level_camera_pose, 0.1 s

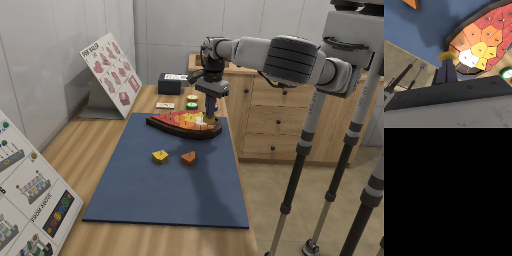R 83 420 909, 0 100 0, -72 0 69, 1. Base. Camera 531, 2 47 88, 100 -5 0
R521605477500600500428500569001 B500500500

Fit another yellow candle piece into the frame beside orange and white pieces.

R525606486500600500424500565000
